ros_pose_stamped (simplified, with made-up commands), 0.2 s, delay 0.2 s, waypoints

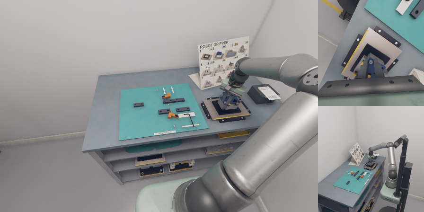R 475 -317 103, 0 0 -100, 78 62 0, 15. Base. Head -9 49. Camera 10 138 660, 65 -10 -75, -15 -99 0
pose: {position: {x: 0.4749, y: -0.3175, z: 0.1025}, orientation: {x: -0.435, y: -0.901, z: 0.000, w: 0.001}}
gripper: {position: 0.0149}
base: {forward: 0.0000, left: 0.0000, turn_left: 0.000}
head: {pan: -0.152, tilt: 0.850}

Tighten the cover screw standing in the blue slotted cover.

pose: {position: {x: 0.4751, y: -0.3173, z: 0.1008}, orientation: {x: -0.356, y: -0.935, z: 0.000, w: 0.002}}
gripper: {position: 0.0000}
base: {forward: 0.0000, left: 0.0002, turn_left: 0.000}
head: {pan: -0.154, tilt: 0.849}
